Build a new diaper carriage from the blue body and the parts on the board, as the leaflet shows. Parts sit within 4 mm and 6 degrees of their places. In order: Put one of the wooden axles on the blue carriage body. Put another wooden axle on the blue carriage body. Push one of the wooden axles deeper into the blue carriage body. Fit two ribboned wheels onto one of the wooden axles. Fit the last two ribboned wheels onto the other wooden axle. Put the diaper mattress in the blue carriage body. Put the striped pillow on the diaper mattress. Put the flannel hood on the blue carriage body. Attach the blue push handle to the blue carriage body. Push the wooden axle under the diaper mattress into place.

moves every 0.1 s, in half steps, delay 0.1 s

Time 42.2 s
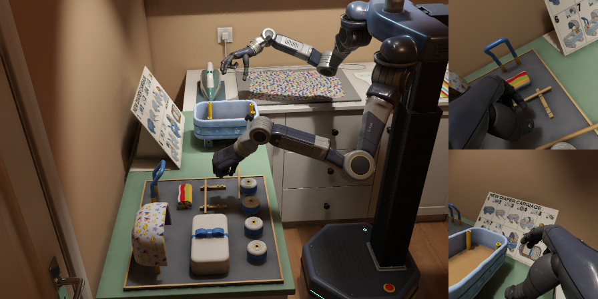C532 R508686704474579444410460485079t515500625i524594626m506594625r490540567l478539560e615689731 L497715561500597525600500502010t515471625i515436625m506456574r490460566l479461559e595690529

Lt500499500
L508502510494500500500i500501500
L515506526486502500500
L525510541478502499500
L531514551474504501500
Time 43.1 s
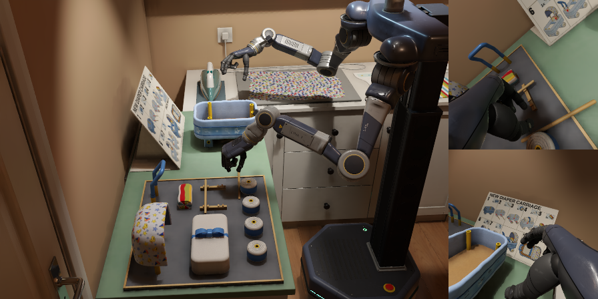C532 R508686704474579444410460485079t515500625i524594626m506594625r490540567l478539560e615689731 L504719574500600498600500499008t515470625i515437625m506456574r490460566l479461559e594692533

L516540516492502500500e508510510
L510536504
L506522498500500500500
L504508498
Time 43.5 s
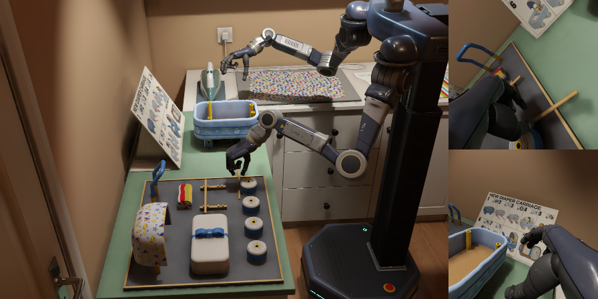C532 R508686704474579444410460485079t515500625i524594626m506594625r490540567l478539560e615688731 L507727579500599490600500498008t515470625i516437625m506456574r490460566l479461559e595694535

hold
hold
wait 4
L500500498
hold
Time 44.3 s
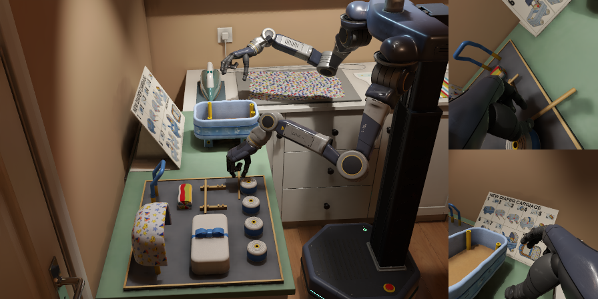C532 R508687704474579444410460485079t515500625i524594626m506594625r490540567l478539560e615688731 L508729578500599490600500498008t515470625i516437625m506456574r490460566l479461559e595695536

L502498498
hold
L502504498
L504522500
L504534500
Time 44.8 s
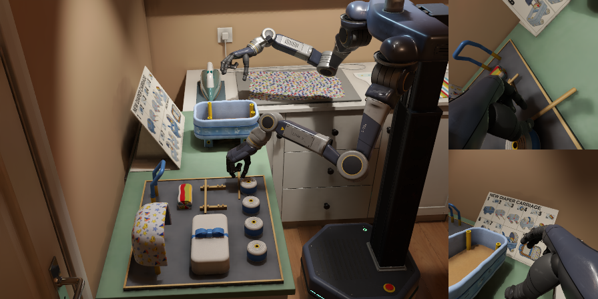C532 R508686704474579444410460485079t515500625i524594626m506594625r490540567l478539560e615688731 L508730578500599490600500498008t515470625i515437625m506456574r490460566l479461559e596695536

L502528500
L502520498
L502514498
L502510500
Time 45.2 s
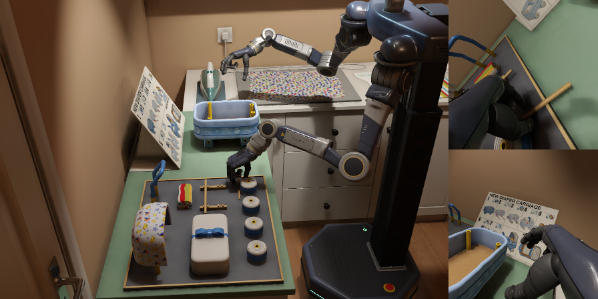C532 R508687704474579444410460485079t515500625i524594626m506594625r490540567l478539560e615688731 L508736578500599490600500498008t515470625i516437625m506456574r490460566l479461559e598697537

hold
hold
Lt501500500
hold
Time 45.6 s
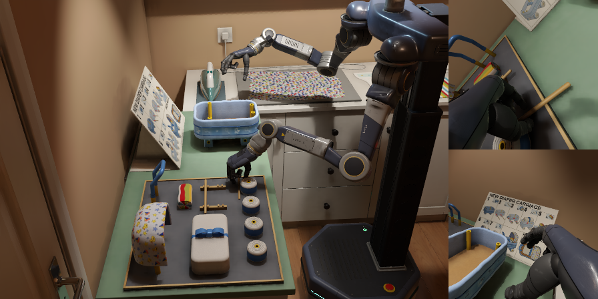C532 R508686704474579444410460485079t515500625i524594626m506594625r490540567l478539560e615688731 L508736579500599490600500498008t514470624i516437625m506456574r490460566l479461559e598697537

Lt502500500
L504502498
L504500498
Lt502500500i499499501
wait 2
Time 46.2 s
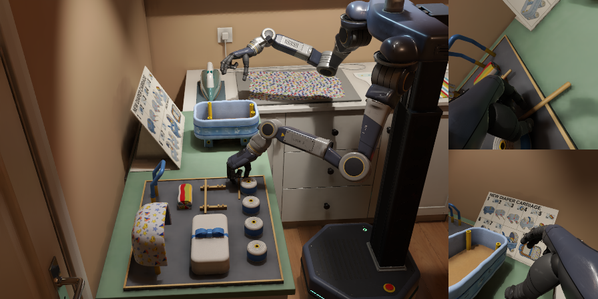C532 R508687704474579444410460485079t515500625i524594626m506594625r490540567l478539560e615688731 L508736578500599490600500498008t515470624i515437625m506456574r490460566l479461559e598697537

L502500498t499500500
hold
hold
L502498498t500495500i501506500
hold
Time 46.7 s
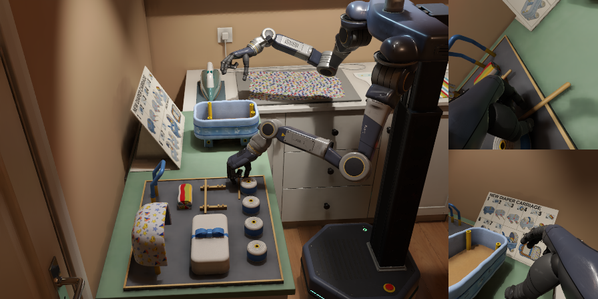C532 R508687704474579444410460485079t515500625i524594626m506594625r490540567l478539560e615688731 L508736578500599490600500498008t515470624i515437626m506456574r490460566l479461559e598697537

Li501507499
Lt500496500i501507499
Lt500496500i501506500
Lt500499500i500501500
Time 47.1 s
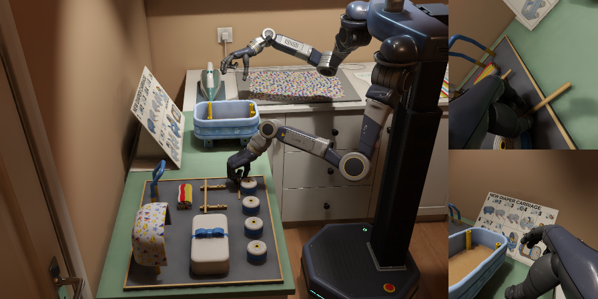C532 R508687704474579444410460485079t515500625i524594626m506594625r490540567l478539560e615688731 L508736578500599490600500498000t515465625i516444626m506456574r490460566l479461559e598697537

Li500501499m500500499
Li500501498r500500499l500500499
Lm500500498
hold
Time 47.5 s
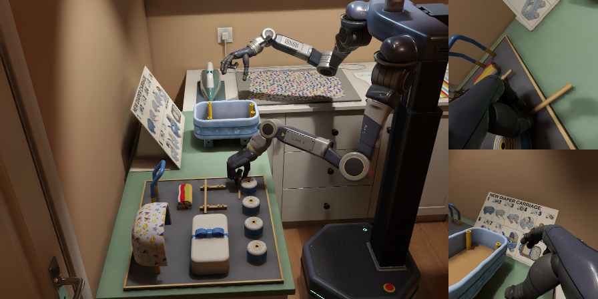C532 R508687704474579444410460485079t515500625i524594626m506594625r490540567l478539560e615688731 L508736578500599490600500498000t515466625i516446626m506456574r490460566l479461559e598697537

hold
L500494500
L500488500t500498499i500501500
L496482498
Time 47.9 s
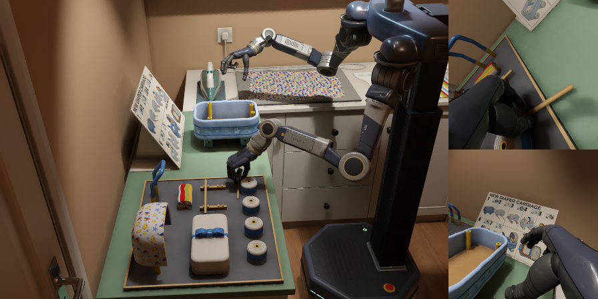C532 R508687704474579444410460485079t515500625i524594626m506594625r490540567l478539560e615688731 L508735578500599490600500498000t515465625i516444625m506456572r490460565l478461559e598697537

L492476498
L490470498
L488470500e474482491
L490476500
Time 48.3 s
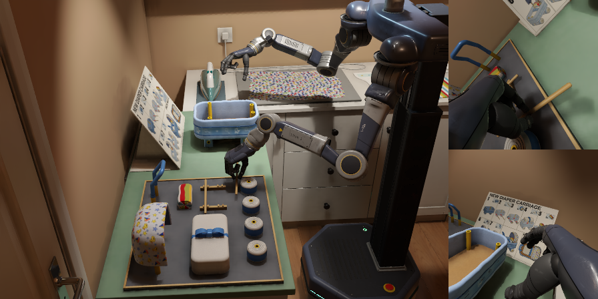C532 R508687704474579444410460485079t515500625i524594626m506594625r490540567l478539560e615688731 L506730578500599490600500498000t515465624i516444625m506456572r490460565l478461559e595695537

L494484498
L498490498
hold
hold
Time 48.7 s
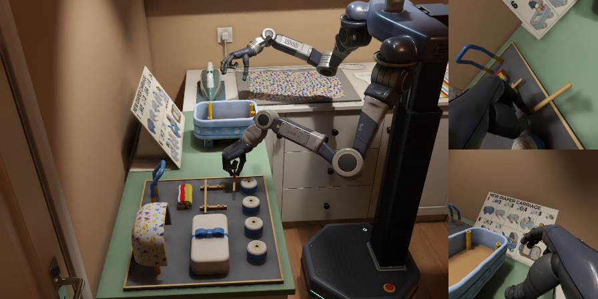C532 R508686704474579444410460485079t515500625i524594626m506594625r490540567l478539560e615689731 L504727578500599490600500498000t515465624i516444625m506456572r490460565l478461559e592693535

hold
L487500474498498500500
L471500449496494500500
L463500439496492500500
L463500437498494500500
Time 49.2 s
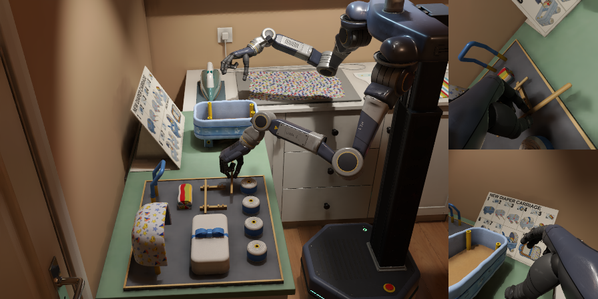C532 R508686704474579444410460485079t515500625i524594626m506594625r490540567l478539560e615689731 L502727575500599489600500499000t515465624i516444625m506456572r490460565l479461559e591691535

L463500437498494502500
L467502443496494502500e486480490
L479512463496496500500e490486494
L492522484e498498502
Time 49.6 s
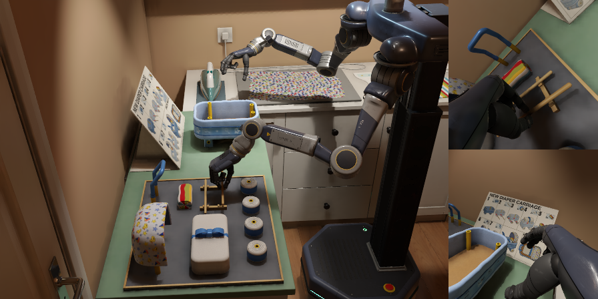C532 R508686704474579444410460485079t515500625i524594626m506594625r490540567l478539560e615689731 L492727560501599486600500505000t515465624i516444625m506456572r490460565l479461559e588688532

L500516494e502504502
L502504498e500502500
hold
hold
